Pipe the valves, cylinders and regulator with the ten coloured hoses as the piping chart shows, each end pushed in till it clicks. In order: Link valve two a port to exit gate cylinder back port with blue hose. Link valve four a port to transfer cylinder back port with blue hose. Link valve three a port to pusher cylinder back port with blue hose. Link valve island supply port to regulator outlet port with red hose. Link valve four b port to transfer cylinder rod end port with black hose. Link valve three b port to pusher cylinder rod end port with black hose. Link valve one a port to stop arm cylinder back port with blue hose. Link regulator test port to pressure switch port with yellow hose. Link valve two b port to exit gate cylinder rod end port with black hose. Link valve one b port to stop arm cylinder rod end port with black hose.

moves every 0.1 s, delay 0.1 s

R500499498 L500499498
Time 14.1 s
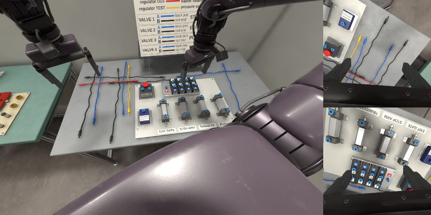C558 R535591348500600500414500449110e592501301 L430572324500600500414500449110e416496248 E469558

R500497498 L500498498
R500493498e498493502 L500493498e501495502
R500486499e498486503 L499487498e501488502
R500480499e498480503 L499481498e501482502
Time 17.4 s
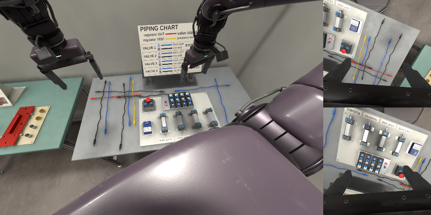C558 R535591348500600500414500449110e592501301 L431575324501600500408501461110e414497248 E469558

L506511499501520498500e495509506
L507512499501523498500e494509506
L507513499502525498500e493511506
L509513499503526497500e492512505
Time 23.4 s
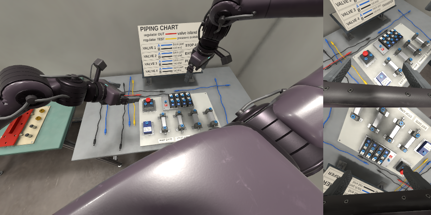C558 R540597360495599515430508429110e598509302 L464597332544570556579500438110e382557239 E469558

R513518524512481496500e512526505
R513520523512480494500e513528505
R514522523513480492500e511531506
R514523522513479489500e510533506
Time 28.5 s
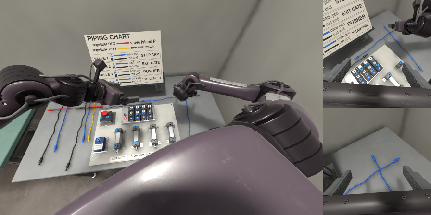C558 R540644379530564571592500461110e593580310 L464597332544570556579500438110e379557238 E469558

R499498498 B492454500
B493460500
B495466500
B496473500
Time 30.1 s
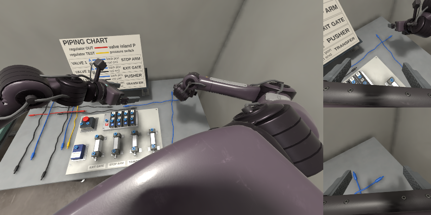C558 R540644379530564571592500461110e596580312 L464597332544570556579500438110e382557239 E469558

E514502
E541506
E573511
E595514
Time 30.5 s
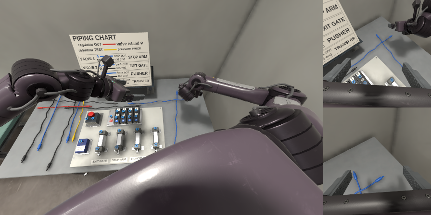C559 R554644375536564568588500452110e603580302 L474597335549570552573500431110e383557250 E475558

E598514
E580512
E549507
hold
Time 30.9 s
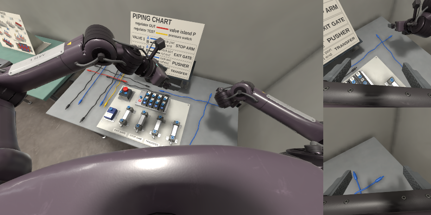C562 R604643345559564549563500423110e622579259 L514596338565570529541500409110e398556295 E497562

hold
hold
hold
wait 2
R500503500500504500494 L505508492500501500494
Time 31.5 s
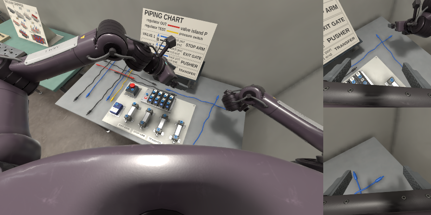C562 R609643340562564546559500419110e623579253 L519596338567570526536500407110e402556300 E500562

R501508502500509500482 L511517485500503500483
R502514503500514500500 L517527478500504500500
R502518503500517500471 L520533474500505500472
R502519502500518500500 L522536472500506500500
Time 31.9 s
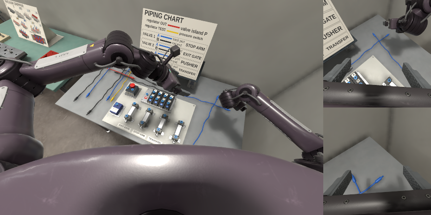C562 R610646341567564538549500413110e616590255 L524603332568570523533500406110e404560301 E500562

R501518502500518499469 L523536471500506499470
R501518502500518499500 L523536470501506499500
R501518502500518500487 L522535470501505500488
R501518503501518500500 L522535471500505500500
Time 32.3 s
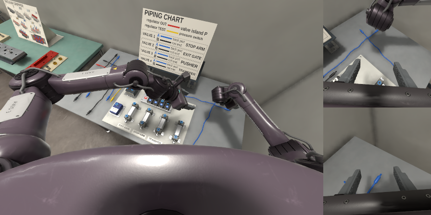C562 R611654342574564520526500404069e603602260 L533617322569570518525500403070e411570302 E500562

R501518503501518500489 L523536471500506499490
R500518503500518500500 L522536472500506499500
R500517503500517500495e484499523 L521533473500505500495
R500513502501513500500e488497518 L516525479500504500500
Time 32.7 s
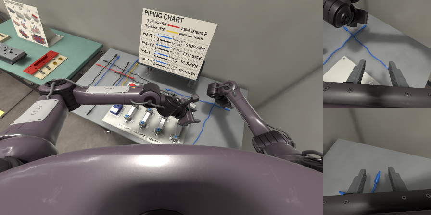C562 R612664344576564496495500400047e594605269 L545635308571569511516500401049e420580301 E500562

R500508501501509500500e491497514 L510517485
R498503500 L504509491500501500500
R498500499500501500500
hold
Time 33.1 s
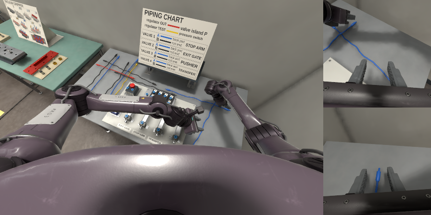C562 R612669345575564485480500402042e590604274 L551644301571570508512500401044e425585300 E500562

hold
R504510498500499500491
R508521498500499500485
R508524498
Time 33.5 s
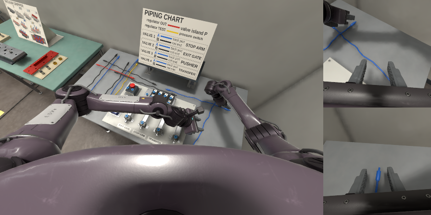C562 R613671345575565485481500402042e591604275 L551644301571570508512500401044e426585301 E500562

R506522498
R503518498
R500514499
R499509499
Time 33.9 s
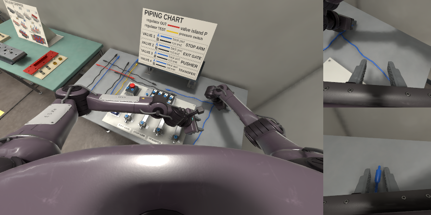C562 R616681345575564485481500402027e590602278 L551644301571570508512500401044e425585300 E500562

R499505499
hold
hold
hold
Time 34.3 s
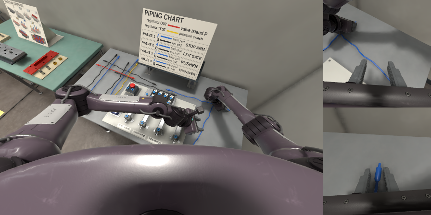C562 R616684345575564485481500402027e589601280 L551644301571570508512500401044e426585301 E500562

R498500498500500501473
hold
hold
hold
L499499499
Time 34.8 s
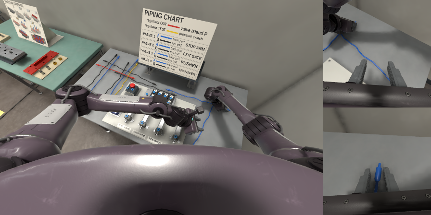C562 R616684345575565485481500402025e589601280 L551644301571570508512500401044e426585301 E500562

hold
hold
hold
R497494498502499504500
R495487500505499508500
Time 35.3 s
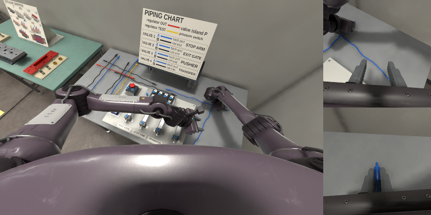C562 R616684345575565485481500402011e589602280 L551644301571570508512500401044e426585301 E500562

R498480507508498511500
R500476514510496512500
R503475523513494511500
R505477530514493509500
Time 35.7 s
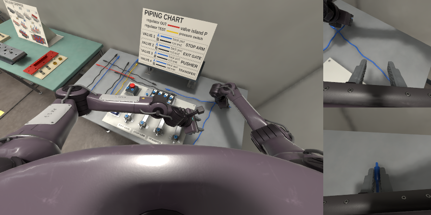C562 R615677349564577496484508402011e595602272 L551644301571570508512500401044e426585301 E500562

R506477532514493509500
R505476531514493510500
R504474527514493511500
R502472524514492511500
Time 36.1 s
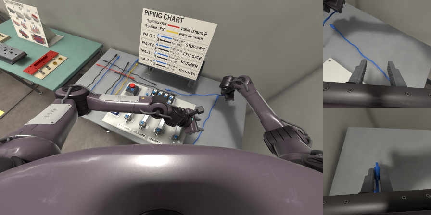C562 R617667362552584519492527404011e603598269 L551644301571570508512500401044e425585300 E500562

R500470519512492512500
R498467516511492513500
R496466512510492514500
R494465508509493515500
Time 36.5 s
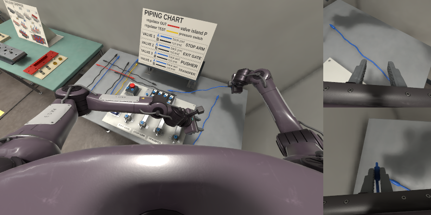C562 R618654372532586540496543410011e609594266 L551644301571570508512500401044e425585301 E500562

R493462503507493516500
R492461497505493516500
R489461490504494517500
R487460483503495518500e510489496
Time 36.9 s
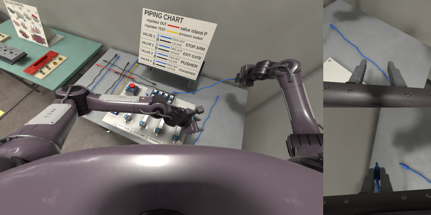C562 R615638374507585551495552415011e612591263 L551644301571570508512500401044e425585301 E500562

R486458478501496519500e517479492
R484457474499497519500e522471488
R483456470498498518500e523467483
R482457467498498518500e522465478
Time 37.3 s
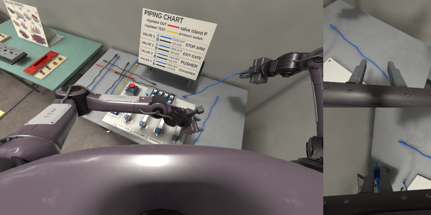C562 R609620366481582553485551415011e619583258 L550644301571570508512500401044e425585301 E500562

R480457466498499518500e519464474
R479457466497500517500e514469475
R478458468497501515500e508480479
R478460470497501514500e503492484
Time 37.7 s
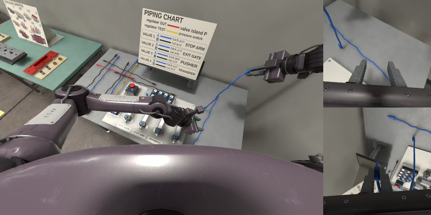C562 R602601352460577550474543414011e628568246 L550644302571570508512500401044e425585301 E500562

R482468476498501511500e501497489
R487478483499501507500e501498492
R493489491499501504500
hold
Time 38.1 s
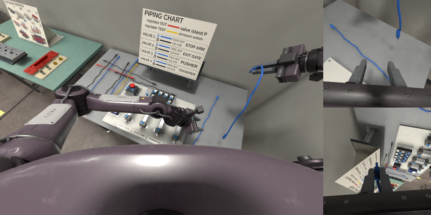C562 R595588342449571549466536413011e628568241 L550644302571570508512500401044e425585301 E500562

hold
hold
R499499498
hold
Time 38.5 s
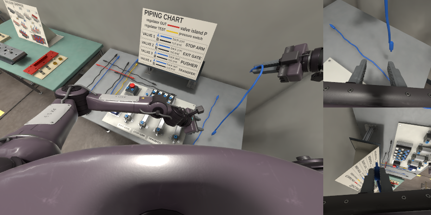C562 R594587341449571549465535413011e628567240 L550644302571570508512500401044e425585301 E500562

hold
hold
hold
hold
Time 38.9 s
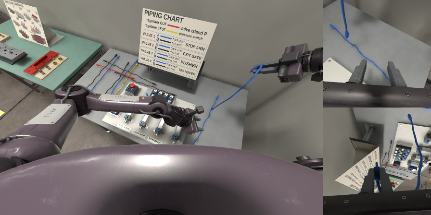C562 R594587341449571549465535413011e628568240 L550644302571570508512500401044e425585301 E500562

hold
hold
hold
hold
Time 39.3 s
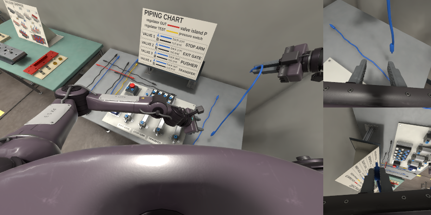C562 R594587341449571549465535413011e628568240 L550644302571570508512500401044e425585301 E500562

hold
hold
hold
hold
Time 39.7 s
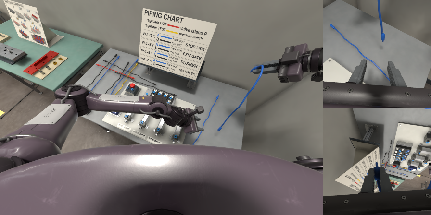C562 R594587341449571549465535413011e628568240 L550644302571570508512500401044e425585301 E500562

hold
hold
hold
hold
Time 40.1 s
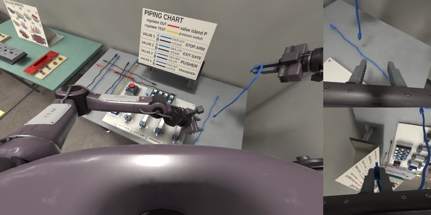C562 R594587341449571549465535413011e628568240 L550644302571570508512500401044e425585301 E500562

hold
hold
hold
hold
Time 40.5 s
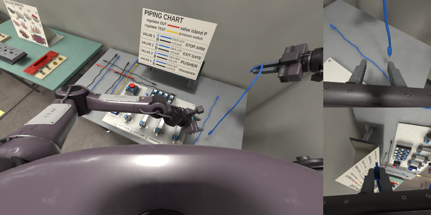C562 R594587341449571549465535413011e628568240 L550644302571570508512500401044e425585301 E500562

hold
hold
hold
hold
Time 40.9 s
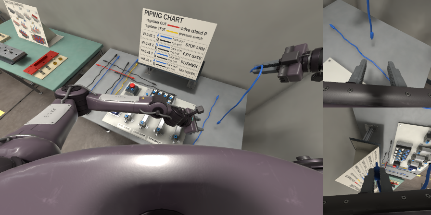C562 R594587341449571549465535413011e628568240 L550644302571570508512500401044e425585301 E500562

hold
hold
hold
hold
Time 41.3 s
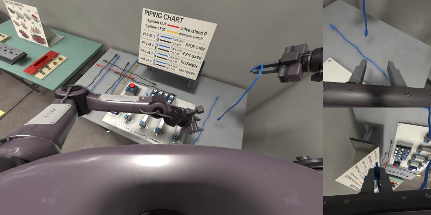C562 R594587341449571549465535413011e628568240 L550644302571570508512500401044e425585301 E500562

hold
hold
hold
hold
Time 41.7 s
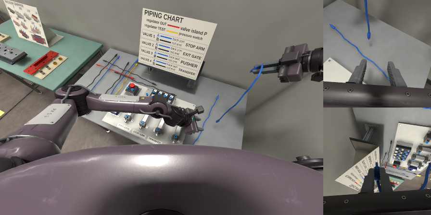C562 R594587341449571549465535413011e628568240 L550644302571570508512500401044e425585301 E500562

hold
hold
hold
hold
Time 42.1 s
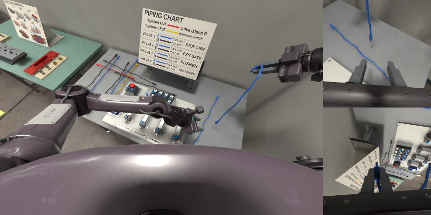C562 R594587341449571549465535413011e628568240 L550644302571570508512500401044e425585301 E500562

hold
hold
hold
hold
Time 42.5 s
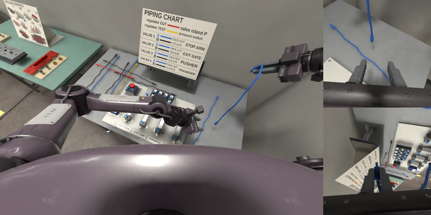C562 R594587341449571549465535413011e628568240 L550644302571570508512500401044e425585301 E500562

hold
hold
hold
hold
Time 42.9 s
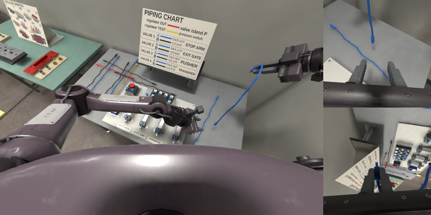C562 R594587341449571549465535413011e628568240 L550644302571570508512500401044e425585301 E500562

L508505501500498500500
L517513504500495500500
L527520506500491500500
L533524509500489500500
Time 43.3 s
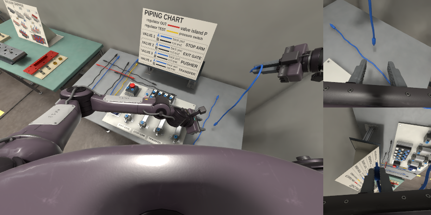C562 R594587341449571549465535413011e629568240 L554647303571570510515500401044e429587301 E500562

L535526509500488501500
L534525508500488501500
L526518506500491500500
L516511504500494500500
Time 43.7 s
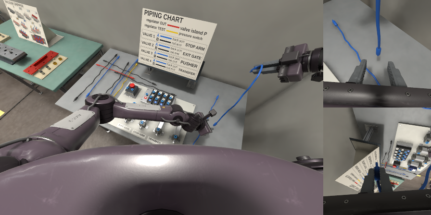C562 R594587341449571549465535413011e628567240 L569658307567571522532499405044e446594297 E500562

L507505502501496500500
L501501500
hold
hold
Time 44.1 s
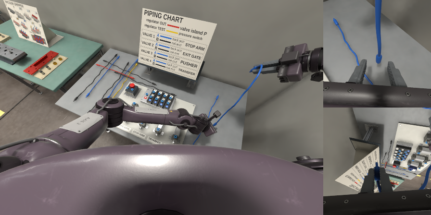C562 R594587341449571549465535413011e628567240 L574661308566571526537500407044e452596295 E500562

hold
hold
hold
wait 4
L505500501500500500493
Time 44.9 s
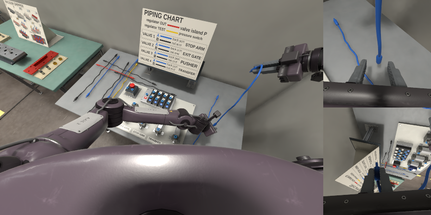C562 R594587341449571549465535413011e628568240 L574661308566571526537500407044e452596295 E500562

L510500502500500500488
L512500501
L510500501
hold
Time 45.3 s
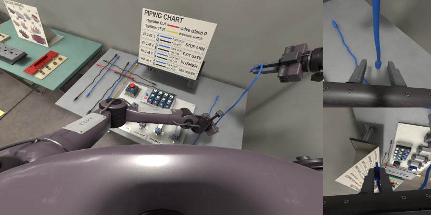C562 R594587341449571549465535413011e628568240 L578662309566571526537500407044e456595295 E500562

L500499499
hold
L499499499500500500468
L499499499
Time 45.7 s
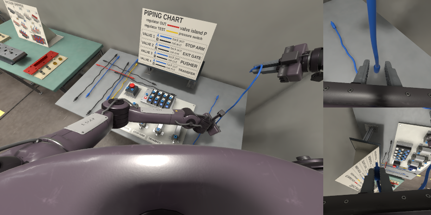C562 R594587341449571549465535413011e628568240 L579662310566571526537500407032e457595294 E500562

hold
hold
hold
hold
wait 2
